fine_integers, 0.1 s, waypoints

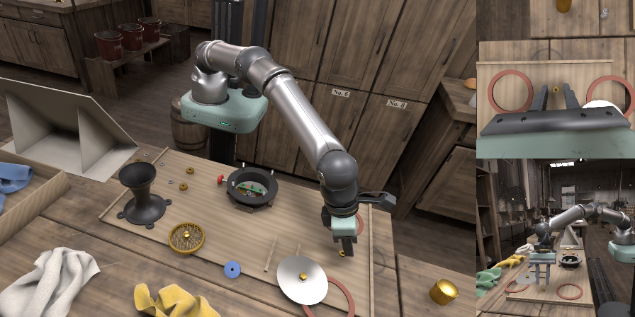R 539 598 54, -3 37 -93, 100 9 0, 30. Camera 1011 462 610, -74 -24 -62, -36 93 6
53869,59767,5446,-19133,-20925,-3748,3038

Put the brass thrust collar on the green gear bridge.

53855,59775,4891,-19132,-20925,-3748,3038
